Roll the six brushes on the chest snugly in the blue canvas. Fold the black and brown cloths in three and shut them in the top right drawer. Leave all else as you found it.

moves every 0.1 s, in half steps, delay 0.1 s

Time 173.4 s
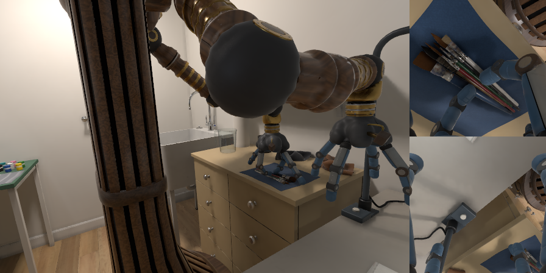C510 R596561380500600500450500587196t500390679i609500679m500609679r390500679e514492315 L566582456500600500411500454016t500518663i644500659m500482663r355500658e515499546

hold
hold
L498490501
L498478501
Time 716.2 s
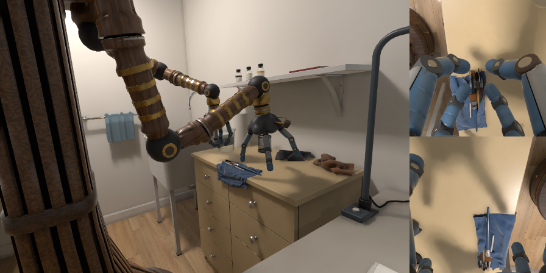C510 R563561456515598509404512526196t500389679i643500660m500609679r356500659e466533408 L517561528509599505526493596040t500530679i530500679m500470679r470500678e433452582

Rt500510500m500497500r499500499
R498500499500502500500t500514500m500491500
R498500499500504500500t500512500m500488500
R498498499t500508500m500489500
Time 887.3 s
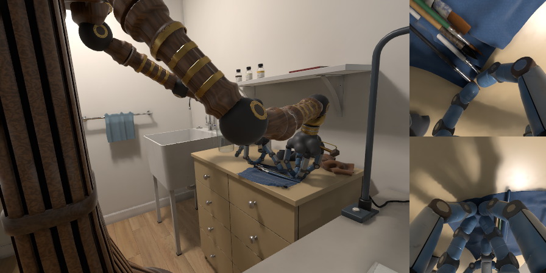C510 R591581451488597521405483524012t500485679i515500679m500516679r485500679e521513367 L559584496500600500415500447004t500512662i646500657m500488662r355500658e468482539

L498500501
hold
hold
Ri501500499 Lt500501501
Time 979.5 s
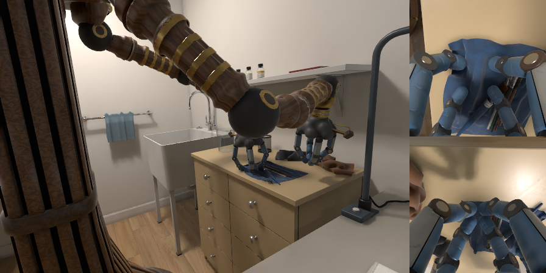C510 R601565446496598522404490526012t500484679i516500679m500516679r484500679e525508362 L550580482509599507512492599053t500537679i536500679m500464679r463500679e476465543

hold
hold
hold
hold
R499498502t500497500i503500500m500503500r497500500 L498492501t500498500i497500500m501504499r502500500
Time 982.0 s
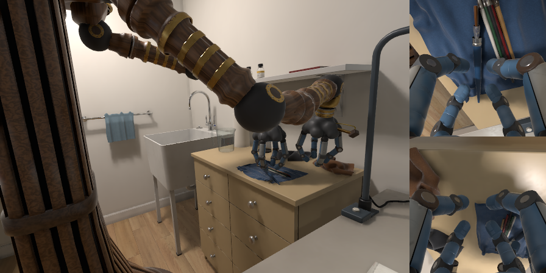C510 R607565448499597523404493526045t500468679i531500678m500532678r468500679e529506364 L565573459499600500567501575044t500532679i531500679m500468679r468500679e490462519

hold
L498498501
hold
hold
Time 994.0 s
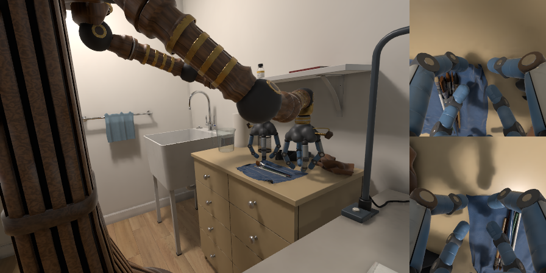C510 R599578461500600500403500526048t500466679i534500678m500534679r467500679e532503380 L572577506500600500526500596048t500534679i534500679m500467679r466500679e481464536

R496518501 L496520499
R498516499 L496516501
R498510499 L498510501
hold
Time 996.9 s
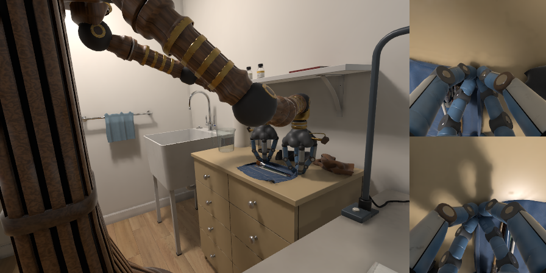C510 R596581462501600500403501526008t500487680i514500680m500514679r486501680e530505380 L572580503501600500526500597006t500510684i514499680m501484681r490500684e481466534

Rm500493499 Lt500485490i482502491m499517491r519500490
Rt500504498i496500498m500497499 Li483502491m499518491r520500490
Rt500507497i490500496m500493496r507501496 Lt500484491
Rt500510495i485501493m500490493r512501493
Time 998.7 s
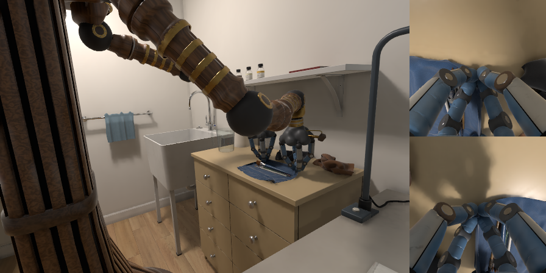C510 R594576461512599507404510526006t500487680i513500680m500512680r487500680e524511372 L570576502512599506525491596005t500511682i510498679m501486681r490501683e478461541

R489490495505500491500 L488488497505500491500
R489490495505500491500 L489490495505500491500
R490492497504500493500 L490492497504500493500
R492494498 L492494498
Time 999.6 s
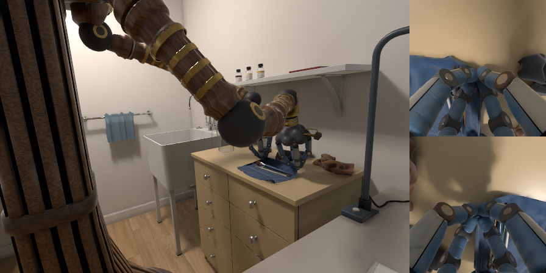C510 R593574460518598511405515527006t500487680i513500680m500513680r487500680e520514367 L569574501518598510525486596005t500511682i510498679m501486681r490501683e477459545

hold
hold
hold
hold
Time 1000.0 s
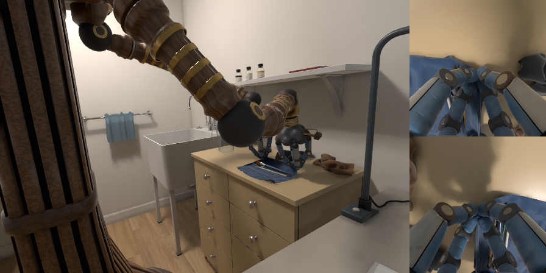C510 R593574460518598510405515527006t500487680i513500680m500513680r487500680e520514367 L568574501518598510525486596005t500511682i510498679m501486681r490501683e477459545

hold
R494496498501500498500 L494496500501500496500
R492494498504500495500 L492494498504500495500e499492502
R488494497505500491500 L490494497505500491500
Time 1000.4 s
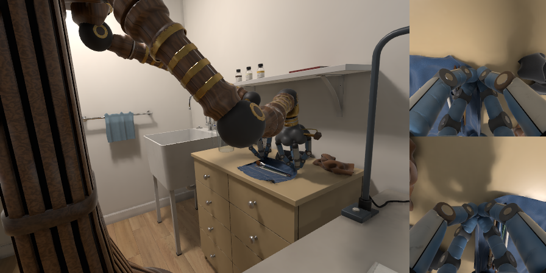C510 R592574460520597512405516527006t500487680i513500680m500513680r487500680e518515366 L568574501520597511524484596005t500511682i510498679m501486681r490501683e477458546

R487492494505500489500 L487492494507500490500
R486492492506500487500 L483494495508500488500
R484494491506500485500 L483492493508500486500
R481496492508500486500 L483496493508500486500
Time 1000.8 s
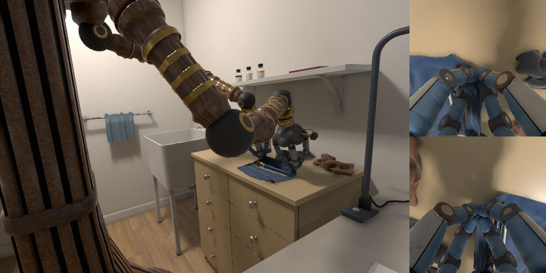C510 R590572458530594517407524528006t500488680i513500680m500513680r487500680e510520362 L565572499530594517522476594005t500511682i510498679m501486681r490501683e475457548

R483496493508500488500 L483496493508500488500
R484498491506500487500 L483498493506500487500
R484498491505500489500 L483500493505500489500e498502501
R481498492505500489500 L483500493507500490500
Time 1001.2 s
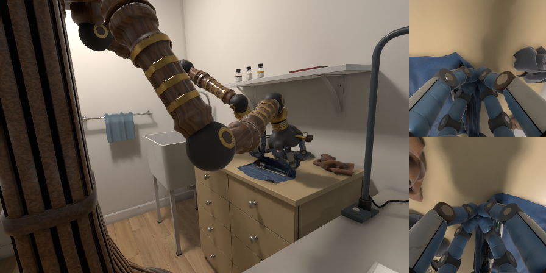C510 R587572456538590522409531529006t500488680i513500680m500513680r487500680e499526359 L563572498538590522520469593005t500511682i510498679m501486681r490501683e474457550

R481500492505500489500 L484498491507500490500
R483500493505500489500 L482500491505500489500
R485498494505500491500 L485498494505500491500
R489498495504502493500 L488498497504500493500
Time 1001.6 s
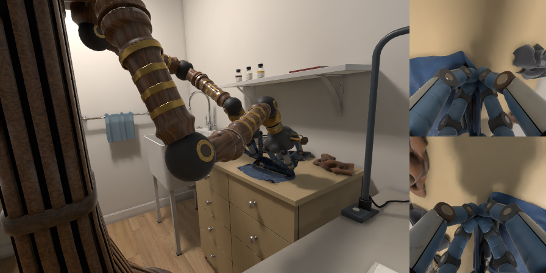C510 R584572455544586525412536530006t500488680i513500680m500513680r487500679e488530358 L560571497544586525518464592005t500511682i510498679m501486681r490501683e473459550

R490498497502502494500 L491500495504500495500
R495500496501500496500 L494500498
R496500499
hold
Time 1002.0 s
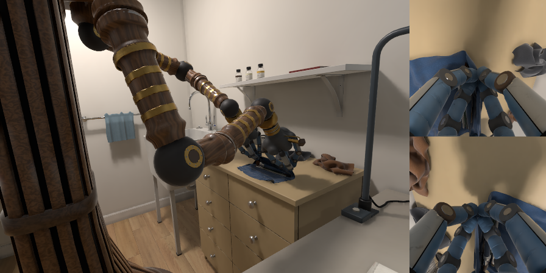C510 R584572455546585527413538531006t500488680i513500680m500513680r487500679e484531358 L559572496546585526517463591005t500511682i510498679m501486681r490501683e473459550

hold
hold
hold
hold
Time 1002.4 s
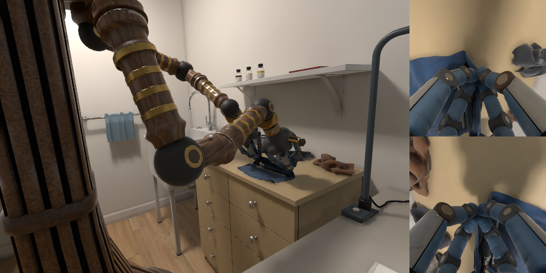C510 R584572455546585527413538531006t500488680i513500680m500513680r487500679e484531358 L559572496546585526517463591005t500511682i510498679m501486681r490501683e473459550

hold
hold
hold
hold
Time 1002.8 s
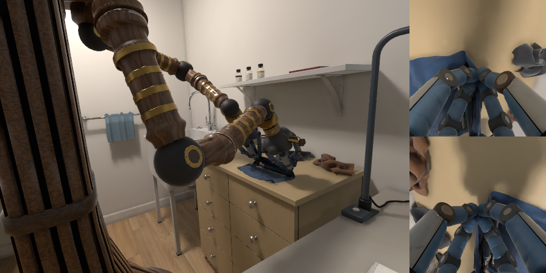C510 R584572455546585527413538531006t500488680i513500680m500513680r487500679e484531358 L559572496546585526517463591005t500511682i510498679m501486681r490501683e473459550

R494498498 L494500498501500498500
R490500497501500496500 L492500498501500496500
R487502494504500495500 L488500497502500494500
R486500492504500493500e471510498 L485500494504500493500
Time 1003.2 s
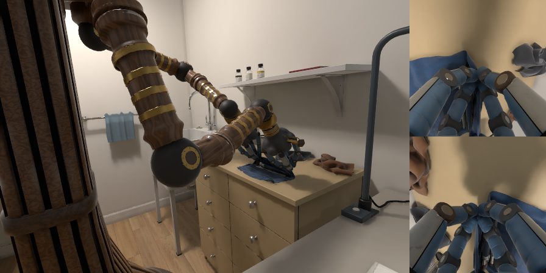C510 R582572454548583528414539532006t500488680i513500680m500513680r487500679e481532357 L559572496548584527516462591005t500511682i510498679m501486681r490501683e472460550

R486502492504500493500e471508493 L484502491505500491500
R484504491504500493500e475504486 L484504491505500491500
R486502492503500490500e487496473 L483506493505500491500
R483504493505500491500e498492464 L483508493505500491500
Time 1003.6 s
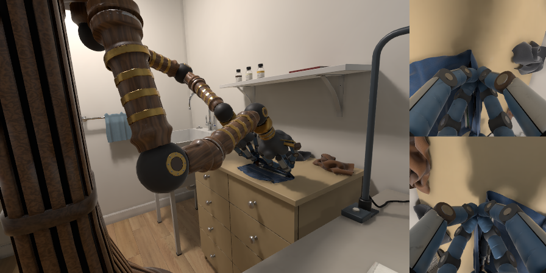C510 R580573452553579530416543533006t500488680i513500680m500513680r487500679e475533352 L555573494553580530514458589005t500511682i510498679m501486681r490501683e472463549

R484506491504500493500e504488459 L485506494505500491500
R484508491504500493500e507488460 L485506494504500493500
R485508494504500493500e507486462 L486508492506500493500
R485508494504500493500e506486466 L486508492505500491500
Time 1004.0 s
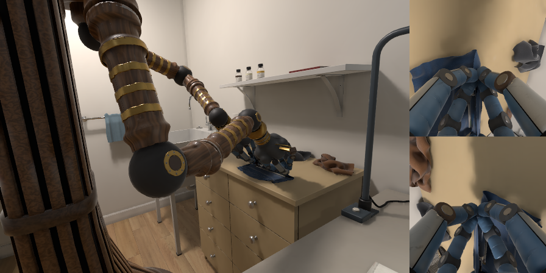C510 R577575451558574533419547535006t500488680i513501680m500513680r487500679e476530343 L553575492558575533511453588005t500511682i510498679m501486681r490501683e471467548

R487508494504500493500e507486469 L487506494505500491500
R489508495504500495500e508488471 L488508497504500493500
R491506495503498497500e511490478 L490506497
R492504498503498497500e511490482 L492504498501500496500
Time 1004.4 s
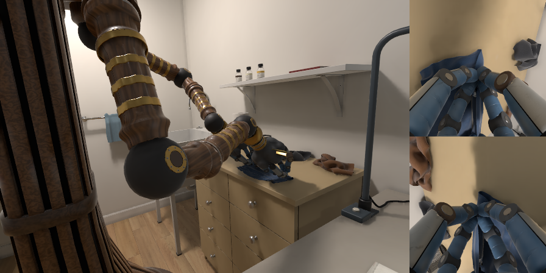C510 R575577449561571535421550536006t500488680i513501680m500513680r487500679e478527336 L551576491561571534509451587005t500510682i510498679m501486681r490501683e471469546

R494500498501500498500e511494491
hold
hold
hold
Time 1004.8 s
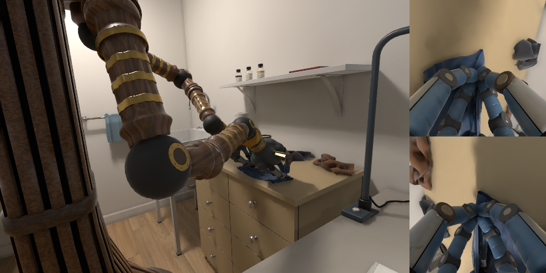C510 R575577449561571535421550536006t500488680i513501680m500513680r487500679e479526334 L551576491562571535508450586005t500510682i510498679m501486681r490501683e471470546

hold
hold
hold
hold
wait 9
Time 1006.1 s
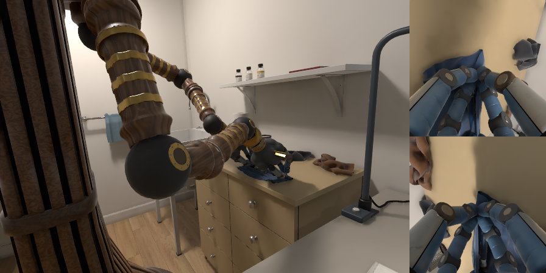C510 R575577449561571535421550536006t500488680i513501680m500513680r487500679e479526334 L551576491562571535508450586005t500510682i510498679m501486681r490501684e471470546

hold
hold
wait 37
Re509496498 L496500499
R496498499t500506496i489499493m500490493r509500494e517492492 Lt500490493i491502494m499512492r515499492
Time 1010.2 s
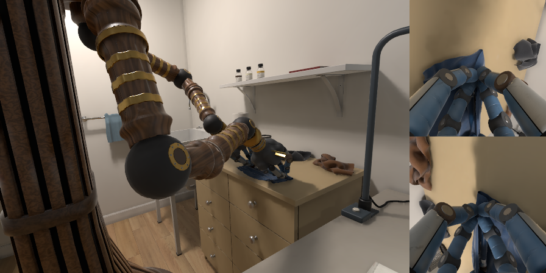C510 R575577449561571535421550536006t500488680i513501680m500513680r487500679e479525334 L551576491562571535508450586005t500510682i510498679m501486681r490501684e471470546

R494500498t500493498i504499497m500504497r495500498e520490489 L494498498t500507498i507502498m499497496r497499496
Rt500480500i517499498m500517498r483500499e522490490 Lt500520497i522502501m499483499r481499497
R494498498t500479500i521500499m500521500r480500501e522488490 L496498501t500521499i524501501m499481499r484500495
R494496498t500485500i518500501e522488490 L494498500t500517499m499482501r477500498
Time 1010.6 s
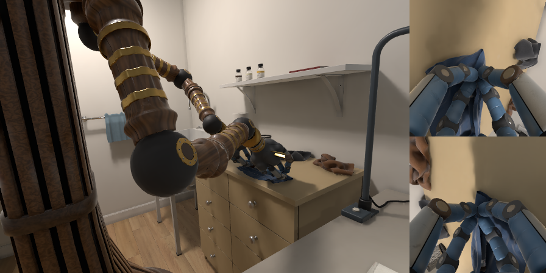C510 R574577449561571535421550536034t500471679i525500678m500525678r475500678e484523331 L550576491562571535508450586033t500527680i525500679m500474679r479500679e471470546

R490496499m500509501e522486490 L490496497499500502500m500492500r487500499
R489494495498500501500t500499500r497500500e522486490 L487496496499500504500t500502499r492500501
R487494494497500503500i501500500e517490492 L485496495497500503500
R485494494498500506500 L485496495497500503500
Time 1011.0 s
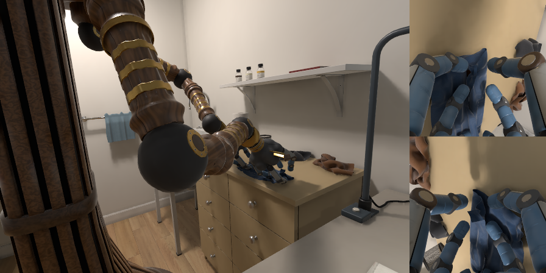C510 R572576448561572535421550536048t500466679i534500679m500534679r467500679e487520328 L548576490560572534509451587048t500534679i534500679m500466679r466500679e470470547

R485494495498500506500 L487494496499500504500
R487494494497500503500 L487494496499500504500
R487494494497500503500 L485494495496500505500
R485494495497500503500 L485496495
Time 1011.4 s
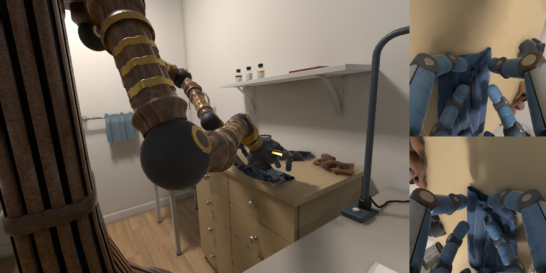C510 R570576447558574533419548535048t500466679i534500679m500534679r466500679e488519327 L546575489558574533511453587048t500534679i534500679m500466679r466500679e470469548

R485496495497500503500 L485496495497500503500
R487496494496500505500 L485496495496500505500
R493494496495500511500 L490492499495500511500e504482507
R496492499491500518500 L493492502491500516500e503474511
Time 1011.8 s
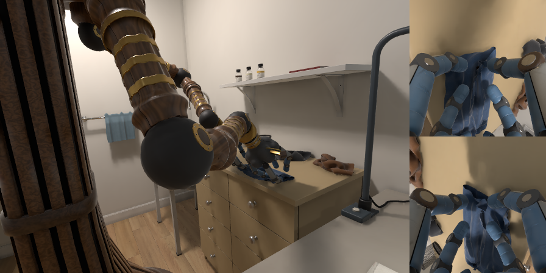C510 R567575445555577531418545534048t500466679i534500679m500534679r466500679e490518327 L543575488555578531513456589048t500534679i534500679m500466679r466500679e470467549

R495490503488500519500e530502532 L496492505488500519500
R495490503488500519500e530504534 L496492505487500521500
R496492501488500519500e532502532 L494490505487500521500
R496492501488500519500e534498533 L495490503488500519500
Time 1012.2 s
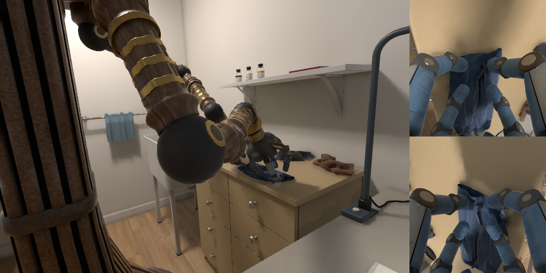C510 R566574445543587525412535531048t500466679i534500679m500534679r466500679e496518333 L542574488543587524518465592048t500534679i534500679m500466679r466500679e469462553

R496492501488500519500e535498535 L495492503490500520500
R498492501489500522500 L494492505489500522500
R498490501490500520500 L494490505487500521500
R496492501488500519500 L494492505488500519500
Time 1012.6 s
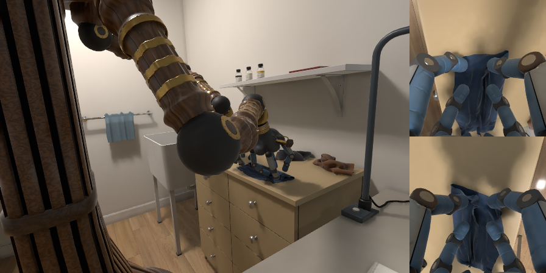C510 R566573445527595516407522528048t500466679i534500679m500534679r466500679e503517339 L540572489527595515523478595048t500534679i534500679m500466679r466500679e469458555

R495492503488500519500 L496492505488500519500
R498492501488500519500 L495492503488500519500
R498492499488500519500 L494492505488500519500
R496492501488500519500 L494492505488500519500
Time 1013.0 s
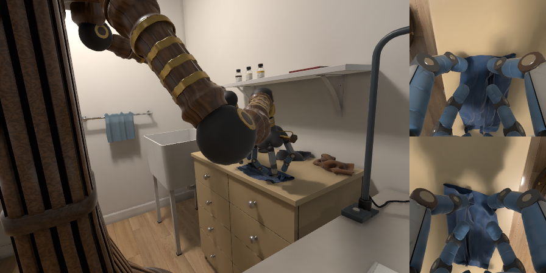C510 R565571445513599507404510526048t500466679i534500679m500534679r466500679e512515346 L539571489513599507525490596048t500534679i534500679m500466679r466500679e469456556

R496492501488500519500 L494492505488500519500
R498492501489500518500 L495492503490500520500
R498494501493500510500 L496496501494500513500
L498498499
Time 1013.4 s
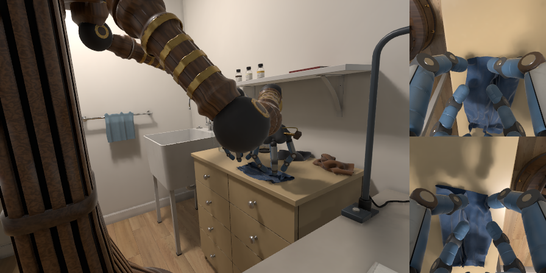C510 R564570445501600500403501526048t500466679i534500679m500534679r466500679e518512351 L538570489501600500526500597048t500534679i534500679m500466679r466500679e469457555

hold
hold
R498498501t500505500i495500500m500495500r506500500 L501498498501500498500t500495500i494500500m500505500r506500500
R498498506502500499500t500511500i489500500m500489500r511500500 L503500497t500489500i489500500m500511500r511500500e509496492
